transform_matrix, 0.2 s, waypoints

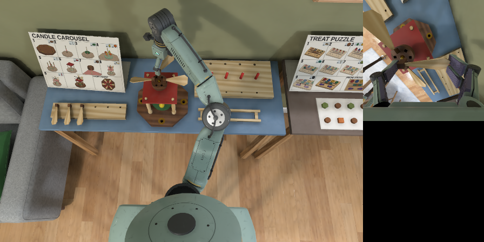R 790 88 301, 0 1 -100, 87 -49 -1, 106. Base. Camera 202 3 1236, 33 1 -94, 2 -100 0
matrix: 0.486 0.874 -0.005 0.790 0.874 -0.486 0.010 0.088 0.007 -0.009 -1.000 0.301; gripper: 0.106
base: 0.000 0.000 0.000

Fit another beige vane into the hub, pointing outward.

matrix: 0.493 0.870 -0.006 0.792 0.870 -0.492 0.009 0.080 0.005 -0.009 -1.000 0.290; gripper: 0.097
